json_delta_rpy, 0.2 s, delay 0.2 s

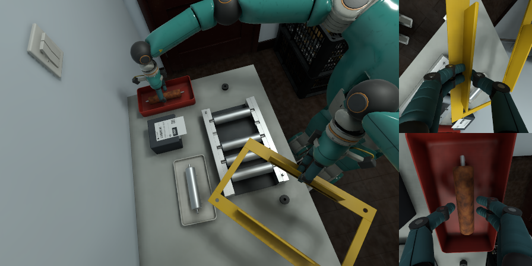R 578 -533 842, -1 -1 -100, -33 -94 1, 39, tips 0 -28 145, 12 28 147, -12 28 147. L 407 35 1004, 37 15 -91, 85 35 40, 1, tips 0 10 145, 12 -8 146, -12 -8 146. Base. Camera 634 30 1547, -12 -41 -90, -84 52 -13

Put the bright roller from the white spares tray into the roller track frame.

{"right": {"position": {"x": 9.5, "y": 38.5, "z": 19.5}, "rotation": {"roll": -0.1, "pitch": -0.1, "yaw": -7.5}, "grip": 0.33, "thumb": {"thumb_x": 0.0, "thumb_y": -2.0, "thumb_z": 0.0}, "index": {"index_x": 0.0, "index_y": 2.3, "index_z": 0.0}, "middle": {"middle_x": 0.0, "middle_y": 2.1, "middle_z": 0.1}}, "left": {"grip": 0.00}}
